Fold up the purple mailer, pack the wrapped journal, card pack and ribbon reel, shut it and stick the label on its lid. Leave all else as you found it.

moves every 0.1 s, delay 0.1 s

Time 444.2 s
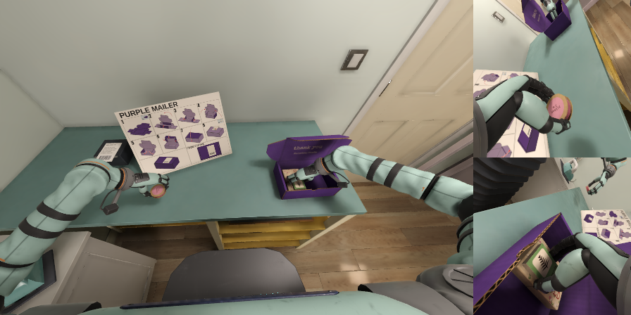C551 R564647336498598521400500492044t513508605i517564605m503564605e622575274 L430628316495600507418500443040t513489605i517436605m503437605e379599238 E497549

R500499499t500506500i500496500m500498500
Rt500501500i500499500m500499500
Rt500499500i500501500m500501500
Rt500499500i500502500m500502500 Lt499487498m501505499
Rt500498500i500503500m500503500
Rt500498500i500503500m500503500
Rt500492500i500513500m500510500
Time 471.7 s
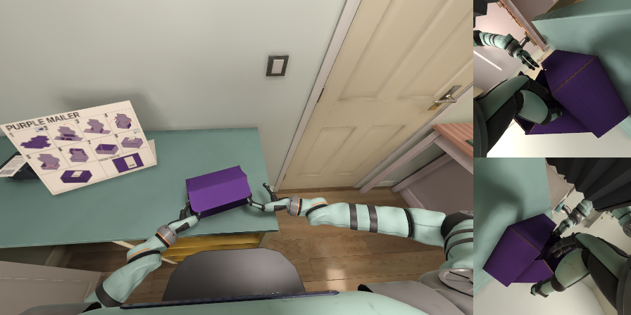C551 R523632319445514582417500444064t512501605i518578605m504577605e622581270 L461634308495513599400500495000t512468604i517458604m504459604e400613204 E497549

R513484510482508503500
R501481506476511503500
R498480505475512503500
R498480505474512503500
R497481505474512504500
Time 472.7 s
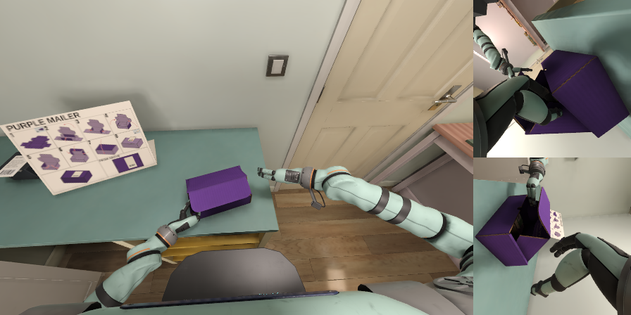C551 R528616327470576558407463501064t512501605i518578605m504577605e621590261 L461634308495513599400500495000t513468604i517458604m505459604e400613205 E497549

R481483500474512503500e484508527 Li499515492m499512493
R478483499474512503500
R477483498473512504500
R478483497473512504500 Lt504478490i498514492m500508495
R478484497474512503500 Lm501506496
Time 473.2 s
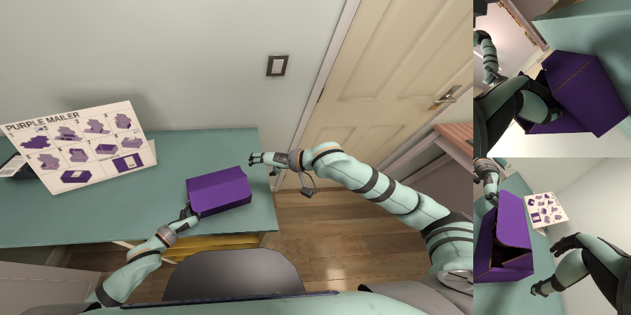C551 R518607325474594520414468540064t512501605i518578605m504577605e611590278 L461634308495513599400500495000t513469604i518458604m503459604e401613204 E497549

R476486497474512503500 Li498513493m501505497
R473489496474513504500
R465498493474512504500
R456509488475511503500e462511522
R458521487480510503500
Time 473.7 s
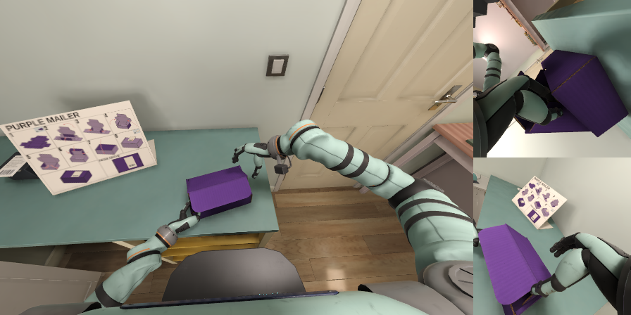C551 R501604321468592478429492570064t512501605i518578605m504577605e596589294 L461634308495513599400500495000t513468604i518458604m502458605e401613204 E497549

R467533489485508503500
R480529493491505502500 Lt503479491m502507497
R493512497497502501500
Lm501508496
Lm500510494
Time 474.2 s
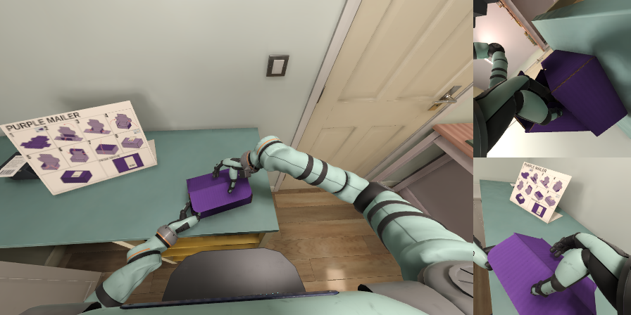C551 R488615316463585464436505577064t512501605i518578605m504577605e588597293 L461634308495513599400500495000t513468604i518458604m504458605e401613204 E497549

hold
Lm501508495
R501499500 Lt502485494i498510495
R503499500 Lt500495499i499503499m498502499
R504498501 Lt500501500i500499500m500499500
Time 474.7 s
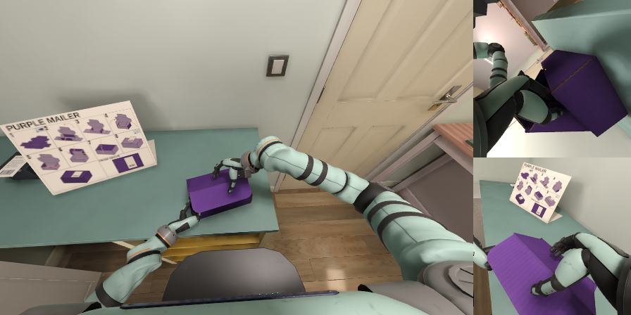C551 R488615317462585464436504577064t512501605i518578605m504577605e588597293 L461634308495513599400500495000t513468604i518458604m504458605e401613204 E497549

R503498501 Lt500501500i501499500m500499500
L501498498t500501500i501498500m500498500
L503498492t500502500i501497500m500497500
L505497485t501506499i501492500m501491500
L505495479t501512499i500486500m500486500
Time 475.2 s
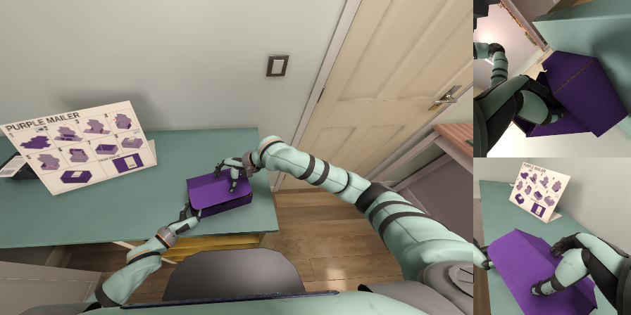C551 R489615317462585464436504577065t512500605i518578605m504577605e589597292 L462634306495514599400500495005t512473604i519455604m504455605e402612201 E497549

L501495477t500517500i499482501m500485500
Rt501501499 L487496480t500518501i499480501m499484501
Rt500501500 L472497484t500518501i499480501m499482501
L460495487t500518500i500481500m499479500
L456492493498499499500t500516499i500485500m499480499
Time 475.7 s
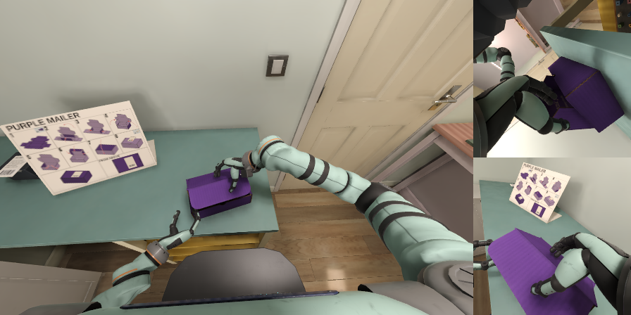C551 R489615317462585464436504577064t513501604i518578605m504577605e588597293 L454633296496514599400500496052t513495605i518428606m504431606e392601193 E497549

L468489508487498497500t500509499i500489499
L482486521476497494500t500504500
L489485526472496493500e478494534
L490485527471496493500e477492542
L491485527471497493500e474484553
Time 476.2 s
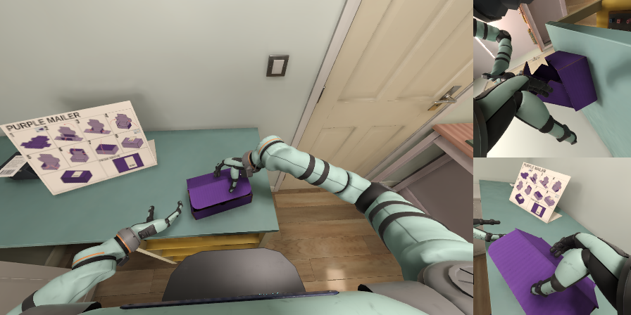C551 R489615317462585464436504577064t513501605i518578605m504577605e589597293 L440628303494549587401506490080t513507604i518414605m503415605e378592208 E497549

L492487527471498493500e473474561
L495490529471498492500e478470565
R501499499 L498492531471498491500e487473564
Rt500500499 L500492532472499491500e496481558
L501492532472499490500e505490554
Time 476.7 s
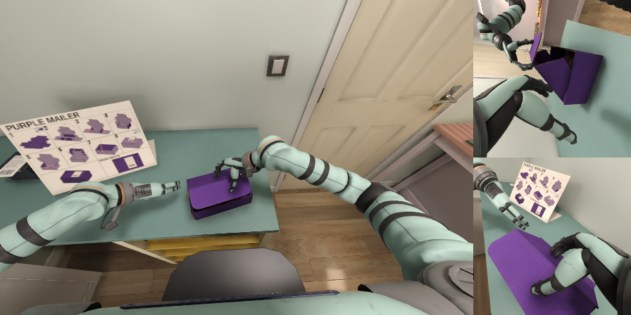C551 R489615317463585464436504577064t513501605i518578605m504577605e589597292 L437624319502588548403513480079t513507604i518414605m503415605e369578241 E497549

R501498499500500500500 L502493532471499490500e512498553
L507495532474499491500
L524502533482498496500
Rt500500501 L540509534490498501500
L548514531496498504500
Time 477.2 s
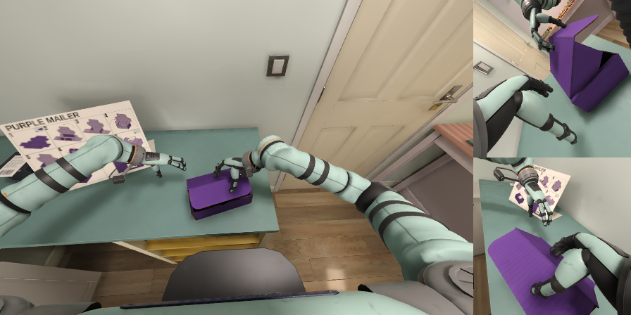C551 R489615317463585464436505577065t513500604i518578605m504577605e589597292 L444624336514599505405514471079t513507604i518414605m503415605e381581270 E497549

L550519525499498505500
Rt499501500 L544531513
L535537502501499501500
L519524497
hold
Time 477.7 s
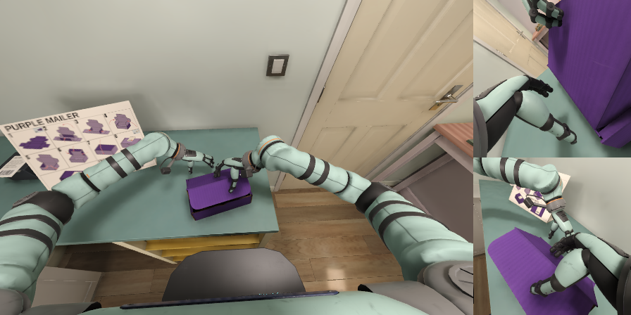C551 R489615316463585464436505577064t513501605i518578605m504577605e588597292 L466640345508600501405508469079t513507604i518414605m503415605e396590281 E497549

L501500498
Rt499501500
hold
hold
L501500497
R500498499499500499500 L502503493
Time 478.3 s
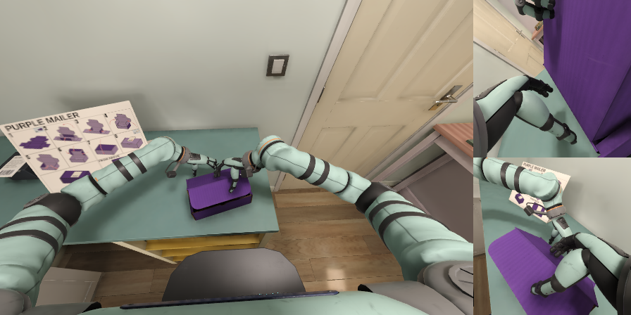C551 R489615316463585464436505577064t513501604i518578605m504577605e589597292 L466641344508600503405509469079t513507604i518414605m503415605e396591281 E497549

R500499498501500500500 L502505492
R500502498505500503500 L502504494
R501507499509500507500t499500500
R501511500513499510500t500499500 L501499498
R500512502513499509500t499500500
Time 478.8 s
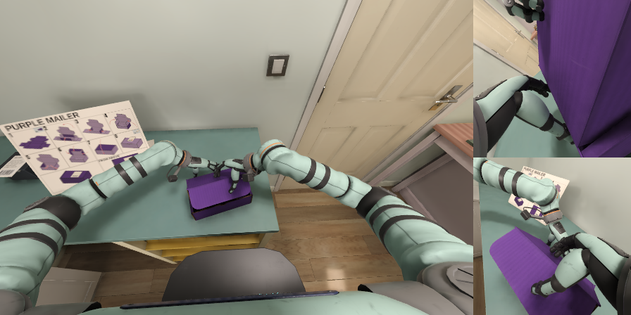C551 R489617317457586471436493576064t513501604i518578605m504577605e591603285 L467643342508600503405509469079t513507604i518414605m503415605e396592279 E497549

R499510504509500507500t499500500
R499510504506500505500t499501500
R499511503505500504500
R499512501505499504500t498503500
R500512500506499505500
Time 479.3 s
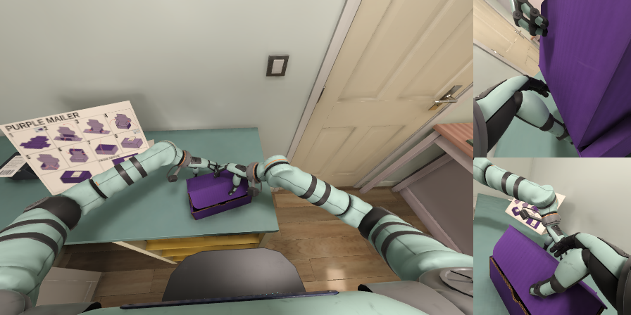C551 R488624319448584483437476574067t514498604i518578605m504577605e591609278 L467643342508600503405509469079t513507604i518414605m503415605e396592280 E497549

R501512497507499506500
R502512496509499507500t497505501 Li500500501
R502512495510498508500t496505501
R502511495509497508500t496505501
R500507495500499499500t496505500 Li501502501
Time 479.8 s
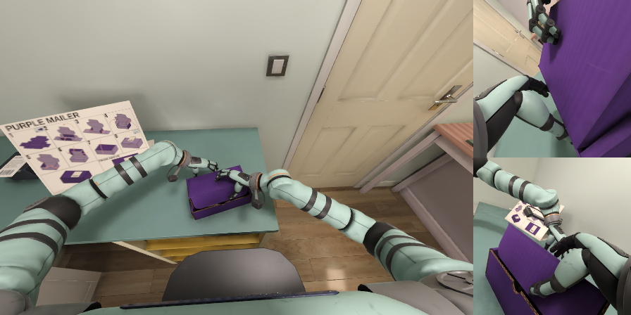C551 R489630318438578493439457567065t514500605i518578605m504578605e594612270 L467643342508600503405509469080t513507604i517414605m503415605e396592280 E497549

R499500495488503486500t496504500
R499498496483504480500e483498519
R499501497482502481500m499496500 Li501499500
R499503497484500485500t502498500m498495501
R500505497487500487500m498495501
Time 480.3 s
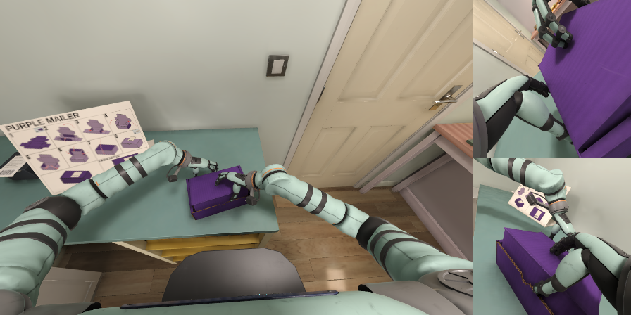C551 R489632316459588476434490575063t510504605i518578605m504581605e588609280 L467643342508600503405509469079t513507604i518415606m503415605e396592280 E497549

R501505498490500490500m499494501
R501505498492500493500t501498500m499494500
R500503499m499495500
R500501499498500499500 Li500499500
hold
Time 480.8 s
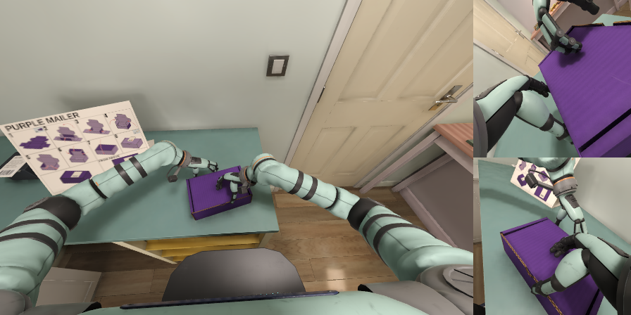C551 R489634315470588463435510575064t512501605i518578605m504577605e585606285 L467643342508600503405509469079t513507604i518415606m503415605e396592279 E497549

hold
R501492498 L499491504i500500499
R501484498 L497482507
R500476498m500501500 L491470505
R500472498m501503500 L484460499
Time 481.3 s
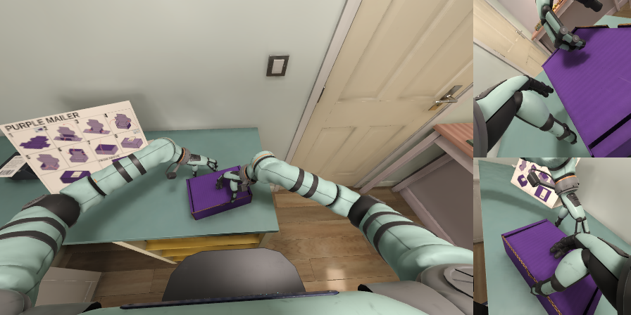C551 R490630315471588462435510575063t512501605i518578605m503574605e586603288 L466638344508600503405509469078t513507604i518417606m503415605e394588281 E497549

R500473498 L479458488
R500477498 L477465479
R500486498 L485480483
R500494499
R501498500
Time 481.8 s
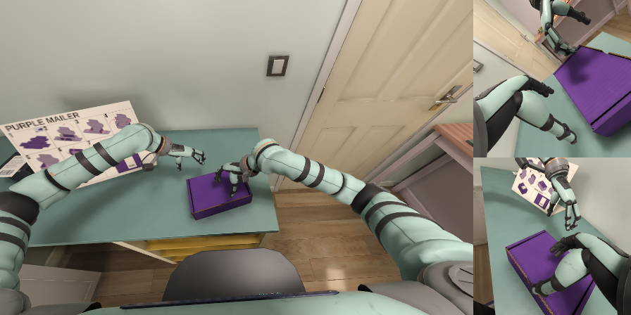C551 R490619314471588462435510575064t512501605i518578605m504577605e587598293 L456622338508600503405509469078t513507604i518418606m503415605e384579276 E497549

hold
hold
hold
L500498498
R500498497
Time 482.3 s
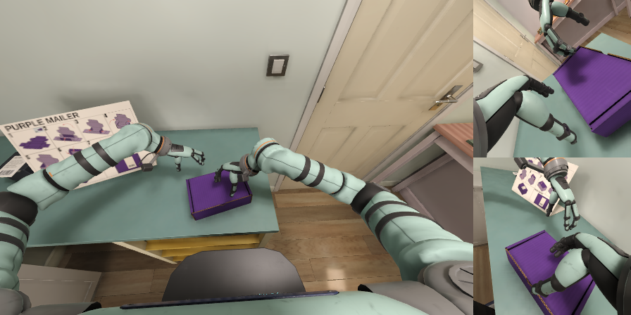C551 R490619314471588462435511575064t512501605i518578605m504577605e586598292 L456622338508600503405509469078t513507604i518418606m503415605e384579276 E497549

hold
hold
hold
R523499501505496497500t500494500i500506500m500506500e517498493 L481499495504491498500t500494500i500500499m500507500
R546499503510493495500t500492499i500508500m500509500 L462500491508482495500t500489500i500506499m500512500
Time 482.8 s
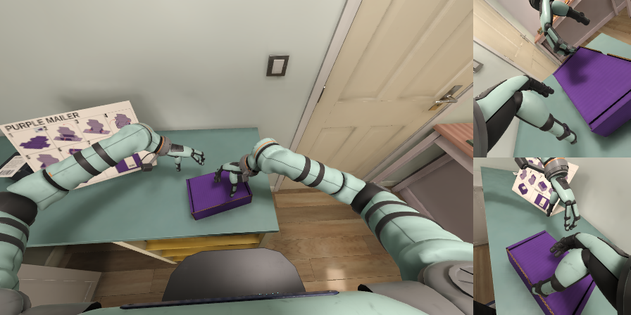C551 R494619314473589464433510574066t512500605i518579605m504578605e589597290 L453622338509599505408511464076t513506605i518419607m503416605e381579272 E497549

R552499502511492494500 L456500488509480494500t500489500i500506499m500513501
R552499502511492493500 L460500488508482494500t500490499m500512500
R553500503511492493500 L476500493505489497500t500489500i500506499m500512500
R554500504511492494500e536485473 Lt500490500i500509500m500505500
R554501506511492494500e534484470 Lt500495500i500510500m500505500
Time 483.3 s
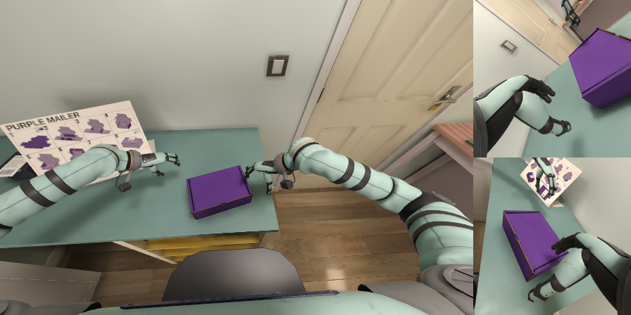C551 R523619318488598482423502564080t512493604i518586605m504586605e612589279 L437622335514597520421523444044t513489605i518429606m503434605e372577255 E497549

R553501505511492493500e531481469 L501499500500500500500t500497500i500504500
R553500503511492493500e528479468 Lt500498500i500505500
R552500502511493494500 Lt500494499i500505499m500502499
R551500502511493494500 Lt500499500i500503500m500501500
R548500503510493493500 Lt500495499i500504499m500502500
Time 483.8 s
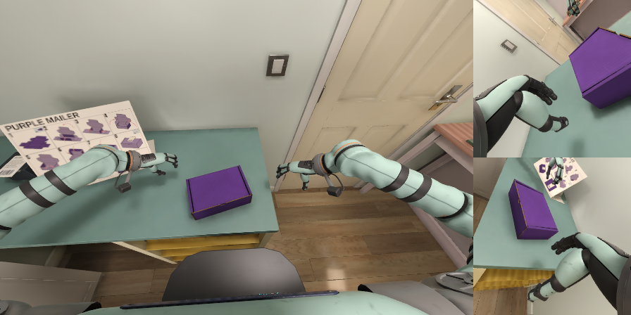C551 R553620321501600502415499552080t512493604i518586605m504586605e627577260 L437622335514597520421523444033t513483604i518438605m503437605e371577254 E497549

R530500502506495495500 Lt500501500i500499500m500500501
hold
L500499500m500499500
hold
hold
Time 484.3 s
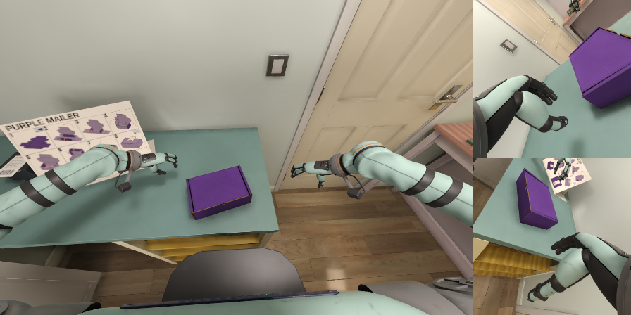C551 R560621321505600508413500549080t512493604i518586605m504586605e630573256 L437622335514597520421523443034t513484604i518437605m503437605e371577254 E497549

hold
hold
L500499498
hold
hold
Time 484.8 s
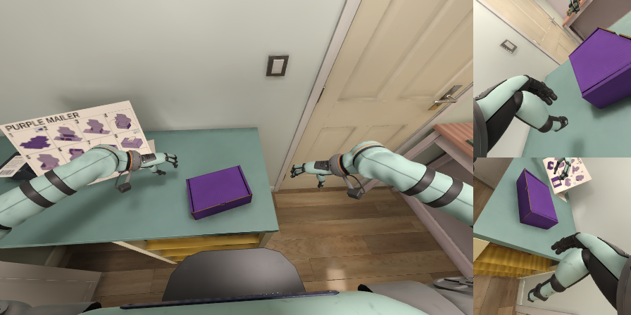C551 R560621321505600508413500549080t512493604i518586605m504586605e630573256 L437623335514597520421523444034t513484604i518437605m503437605e371577254 E497549

hold
B500502500
B499508500
B497517500
L496499499 B495526501
B494534501
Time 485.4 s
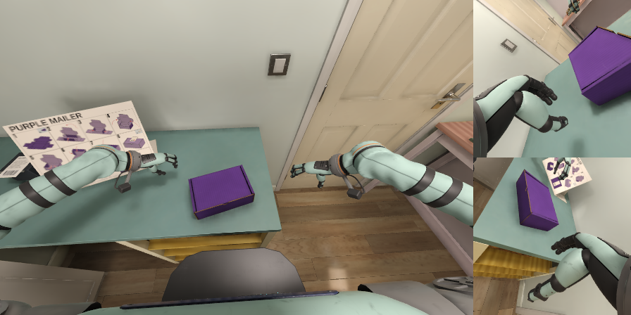C551 R559621321504600508413500549080t512493604i518586605m504586605e627573255 L435622334513597520421522443034t513484604i518437605m503437605e369577253 E497549

B493541501
B491548501
B490554502
B489559502
B489562501
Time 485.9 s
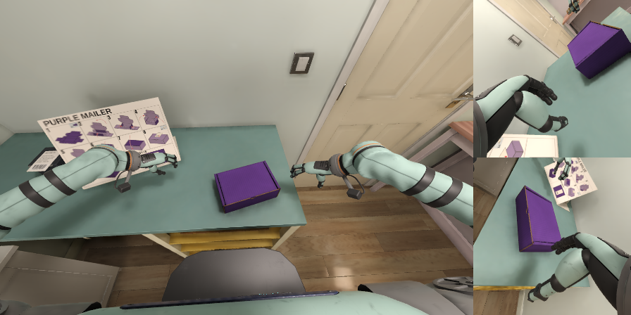C551 R560621321504600508413500549080t512493604i518586605m504586605e629573256 L436622335514597520421523443034t513484604i518437605m503437605e370577254 E497549

B489565501
B488566502
B488567502
B488566502
B489563502
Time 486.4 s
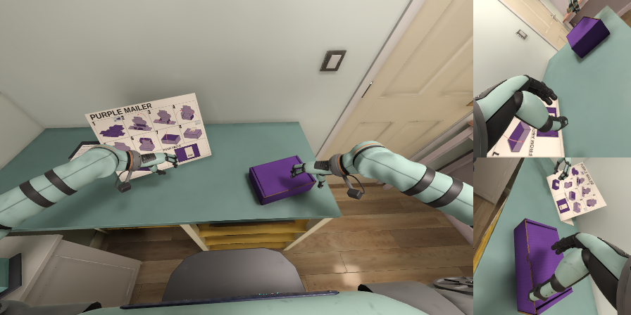C551 R560620321505600508413500549080t512493604i518586605m504586605e630573256 L437623335514597520421523444034t513484604i518437605m503437605e372577254 E497549

B489560501
B490556501
B491550501
B492543501
B494536501
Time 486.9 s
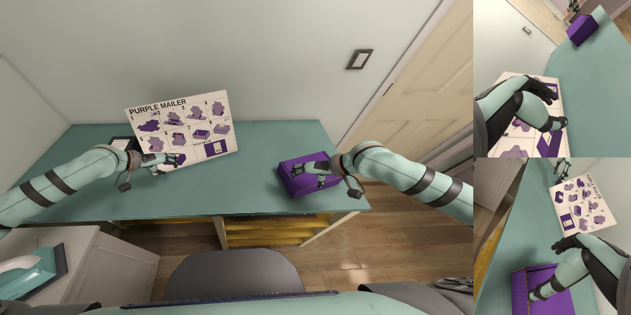C551 R561620322505600508413501549080t512493604i518586605m504586605e631573256 L437623335514597520421523444034t513484604i518437605m503437605e373577254 E497549

B495529501
B496520501
B498511500
hold
hold
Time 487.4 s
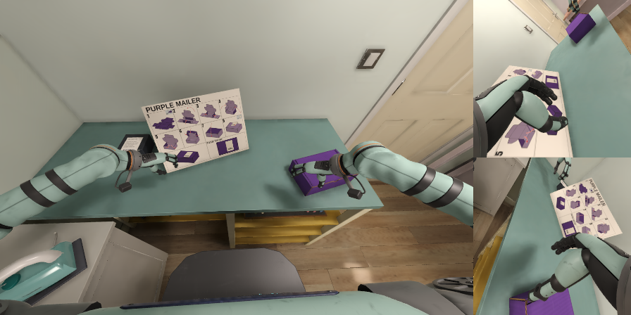C551 R561620322505600508413501549080t512493604i518586605m504586605e631573256 L437623335514597520421523444034t513484604i518437605m503437605e373577255 E497549

hold
hold
hold
L473500506505490497500
L450501514509479494500
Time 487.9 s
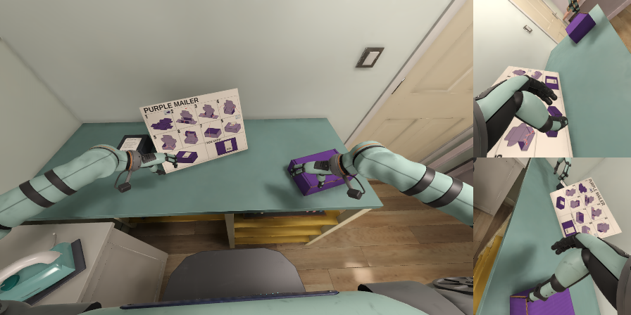C551 R560621321505600508413500549080t512493604i518586605m504586605e629573256 L432623336514596523425526439034t513484604i518437605m503437605e370577251 E497549

L444501516510476493500
L444501516511476493500
L444502517511476493500
L444502518511475493500
L444501518511475493500
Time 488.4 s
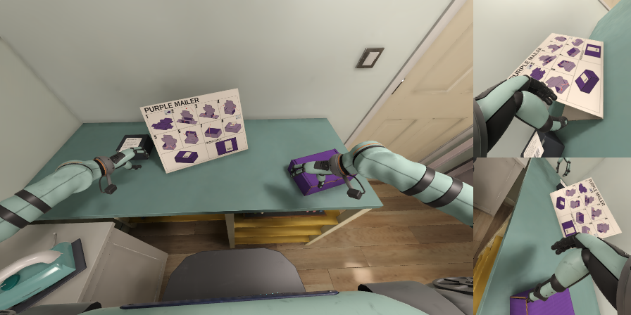C551 R560621322505600508413500549080t512493604i518586605m504586605e630573256 L401624347511587547463548420034t513484604i518437605m503437605e370581239 E497549

L443501517512475493500
L443501517512475494500
L447502515510477494500
L467502509506485496500
hold
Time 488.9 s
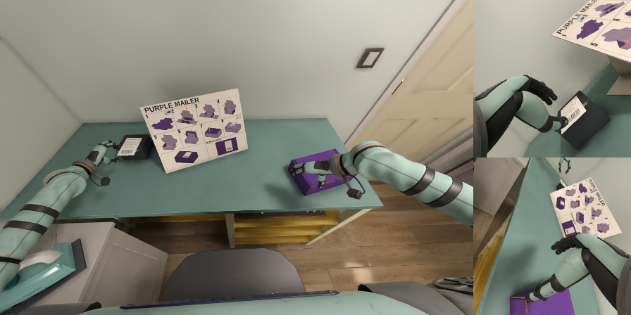C551 R560621322505600508413500549080t512493604i518586605m504586605e630573256 L374624356499577564502564423034t513484604i518437605m503437605e380599238 E497549

L499499500
hold
L500500500
L501507504
L501515510500499500500
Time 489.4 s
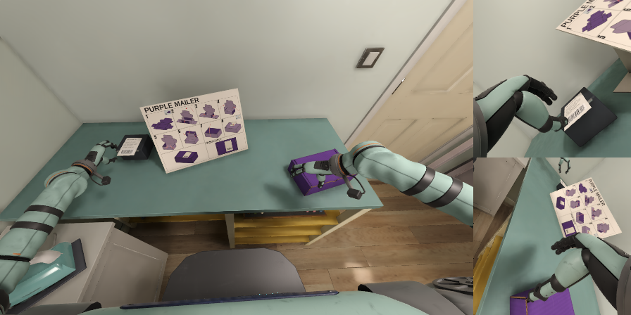C551 R560620322505600508413500549080t512493604i518586605m504586605e630573256 L374626357498576564503565424034t513484604i518437605m503437605e381600239 E497549

L501519513
L501517514
L500514513
L499511512
L499506509
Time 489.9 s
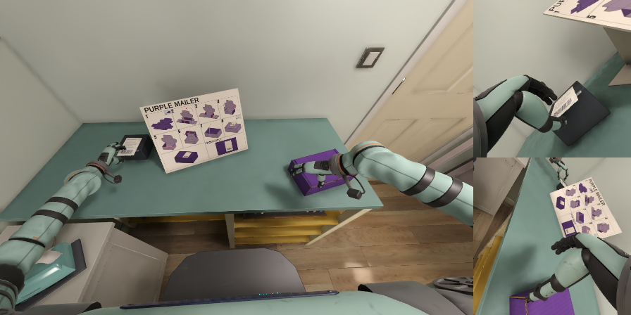C551 R560621321505600508413500549080t512493604i518586605m504586605e630573256 L374636365498576564503564424034t513484604i518437605m503437605e381598249 E497549

L500502506
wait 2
L500498499
hold
Lt500498500i500502500m500503500
Lt500496500i500505500m500505500
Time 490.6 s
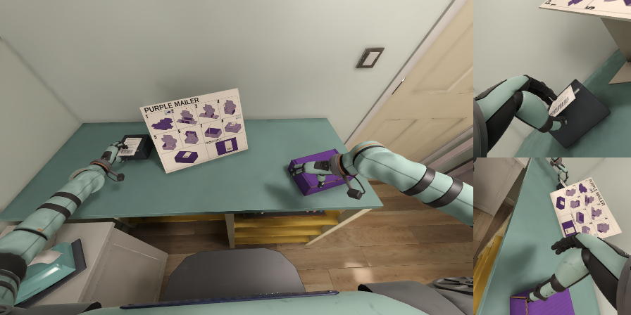C551 R560621321505600508413500549080t512493604i518586605m504586605e630573256 L374637367498577564503564423034t513484604i518437605m503437605e381597252 E497549

hold
Lt500496500i500505500m500505500
Lt500497500i500505500m500505500
Lt500497500m500505500
Lt500497500i500505500m500505500
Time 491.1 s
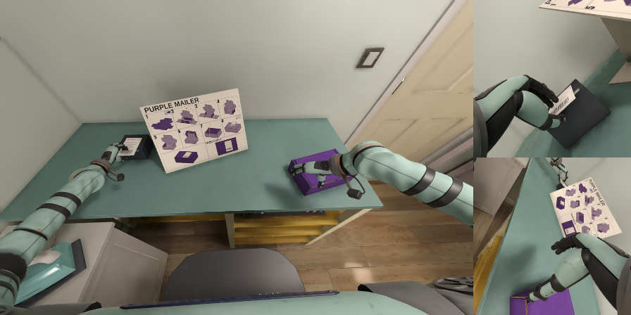C551 R560620321505600508413500549080t512493604i518586605m504586605e630573256 L374637367498577564503564423021t513479604i518445605m503445605e381597252 E497549

Lt500497500i500505500m500505500
Lt500497500i500505500m500505500
Lt500496500i500505500m500505500
Li500505500m500505500
Lt499496500i500505500m500505500
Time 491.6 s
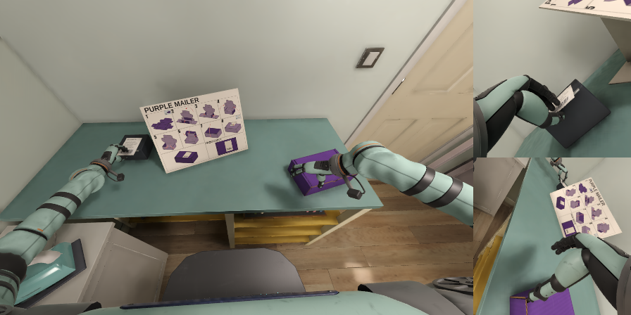C551 R560621321505600508413500549080t512493604i518586605m504586605e630573256 L374637367498577564503564423009t513474604i518452605m503452605e381597252 E497549

Lt499496500i500505500m500505500
Lt500499500i500505500m500501499
Lt501487495i499508496m500505497
Lt503473488i499516491m501510494
Lt505465481i498522486m501513493
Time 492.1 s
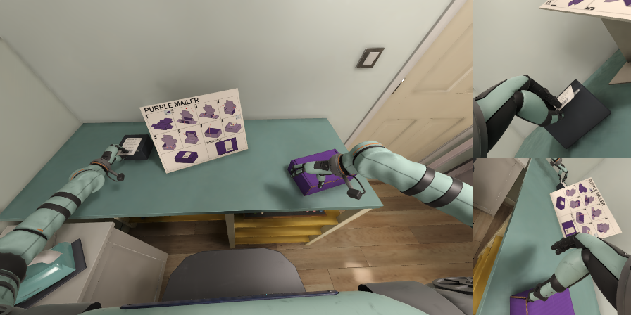C551 R560621322505600508413500549080t512493604i518586605m504586605e630573256 L374636367498576565503565424002t513470603i517457605m503454605e381597252 E497549

Lt504469483m501513493
L500502499t504473485i499523487m501515492
Li498523486
L500502499
hold
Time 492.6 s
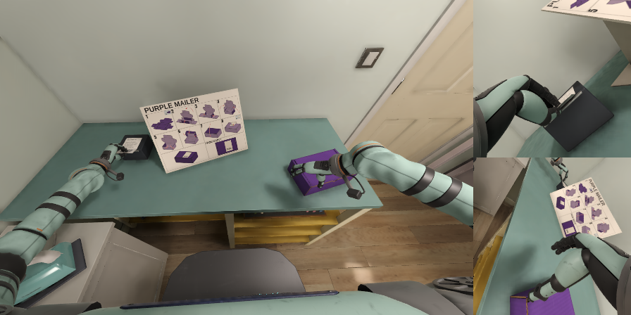C551 R560621322505600508413500549080t512493604i518586605m504586605e629573256 L373635367498576565503565424000t513466602i518457604m502455605e380597252 E497549

L500502498
L500502498
L500501498
hold
L500501498
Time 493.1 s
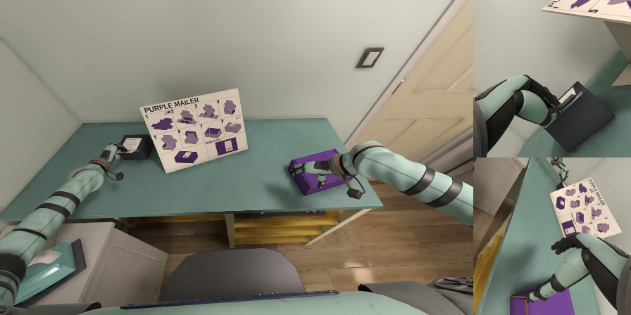C551 R560621322505600508413500549080t512493604i518586605m504586605e630573256 L374635367498576565503565424000t513466602i518457604m502455605e381597251 E497549

hold
hold
hold
L500498500
L500494502
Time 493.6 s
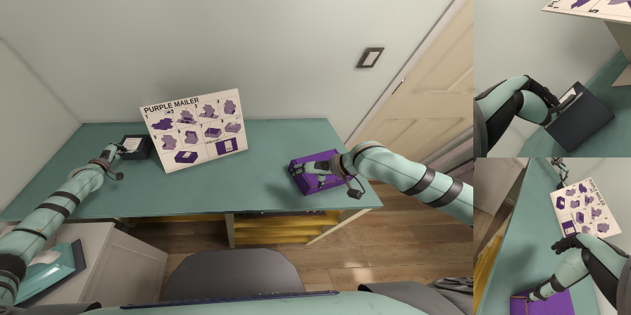C551 R560621321505600508413500549080t512493604i518586605m504586605e630573256 L373634367497576565503565424000t513466602i518458604m502456605e381597251 E497549

L500490504
L500485505
L500479506t503475486
L500476507
L500474508e503500507
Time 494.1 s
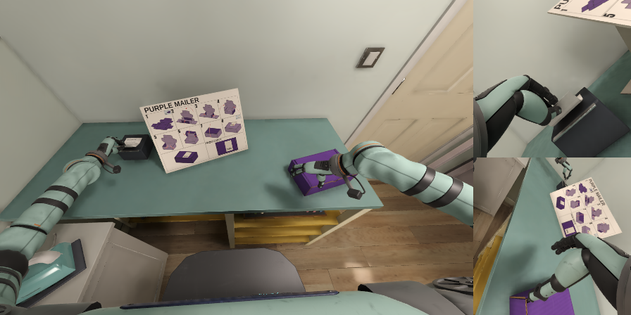C551 R560620321505600508413500549080t512493604i518586605m504586605e630573256 L373626371498577564503564423000t513464602i518458604m502458604e381596253 E497549

L500472509e503499508
L500471510e501496510
L500470509t502477487i498522486
L500468502
L500468494
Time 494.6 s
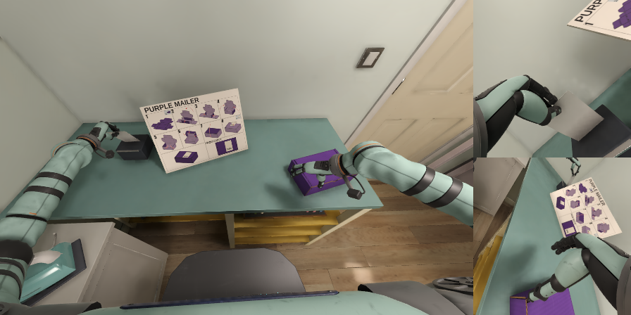C551 R560621321505600508413500549080t512493604i518586605m504586605e630573256 L373610375498577564503564423000t513464601i517458604m502458604e381594257 E497549

L501480493
hold
L500498499
hold
hold
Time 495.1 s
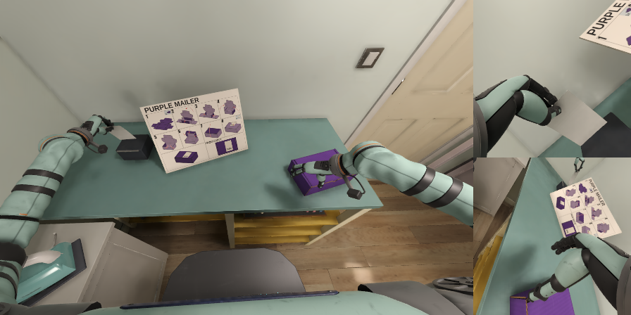C551 R560621321505600508413500549080t512493604i518586605m504586605e630573256 L373606374498577564503564423000t513464601i517458604m502458604e380594256 E497549

hold
L515485483
L528472468
L532469462
L533469462t501478488i498523485
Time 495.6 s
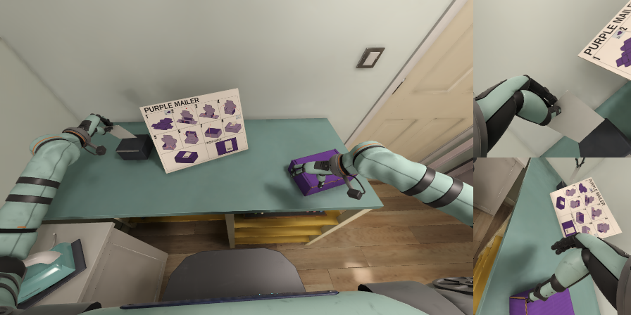C551 R560620321505600508413500549080t512493604i518586605m504586605e630573256 L383597363497577564503564424000t513464601i517458604m502458604e382599247 E497549

L532469463
L530472467
L519483480
L506494492
L500498498
